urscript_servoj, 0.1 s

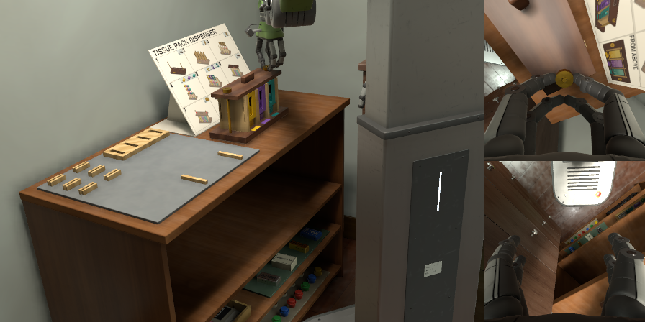R joints -17 -58 57 114 119 149 46, 261 -144 126, 0 0 -100, 0 100 0, 126, tips 18 -74 147, 18 74 147, -18 74 147, -18 -74 147. L joints -14 47 22 30 138 122 -16, 664 49 165, 0 0 -100, 98 20 0, 21, tips 19 18 146, 18 -19 146, -18 -7 142, -18 7 142. Torso joints 734. Base. Camera -1103 723 672, 87 -27 -41, -32 -94 -7
servoj([-0.2952, -1.0076, 0.9925, 1.9885, 2.0809, 2.5935, 0.8093]) # right
rq_move(0) # right
set_thumb([0.018, -0.074, 0.147]) # right
set_index([0.018, 0.074, 0.147]) # right
set_middle([-0.018, 0.074, 0.147]) # right
set_ring([-0.018, -0.074, 0.147]) # right
servoj([-0.2508, 0.8229, 0.3795, 0.5162, 2.4050, 2.1260, -0.2829]) # left
rq_move(212) # left
set_thumb([0.019, 0.018, 0.146]) # left
set_index([0.018, -0.019, 0.146]) # left
set_middle([-0.018, -0.007, 0.142]) # left
set_ring([-0.018, 0.007, 0.142]) # left
set_torso([0.734])
set_base([0.000, 0.000, 0.0000])

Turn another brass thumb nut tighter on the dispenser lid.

servoj([-0.2936, -1.0079, 0.9925, 1.9888, 2.0816, 2.5931, 0.8082]) # right
servoj([-0.2515, 0.8232, 0.3792, 0.5169, 2.4059, 2.1252, -0.2817]) # left
rq_move(245) # left
set_thumb([0.018, -0.009, 0.132]) # left
set_index([0.018, 0.017, 0.126]) # left
set_middle([-0.018, 0.016, 0.128]) # left
set_ring([-0.018, -0.016, 0.128]) # left
set_base([0.000, 0.000, -0.0004])
